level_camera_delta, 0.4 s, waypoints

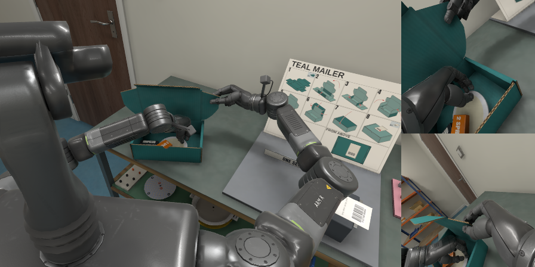R 57 460 732, -95 29 -10, -13 -9 99, 0, tips 14 39 124, 24 52 126, 6 53 125, -10 43 56, -22 42 51. L -47 604 681, 6 99 13, -42 14 -90, 5, tips 13 -36 125, 24 -56 125, 6 -56 125, -10 -40 66, -22 -39 60. Base. Camera 1441, 2 65 76, 100 -3 0

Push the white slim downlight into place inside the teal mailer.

R500502501500500500500t502517494i497490496m500496498r500499500l500500500 L500492498500502505525t506517500i500491500m500491500r500500500l500500500 B500500500
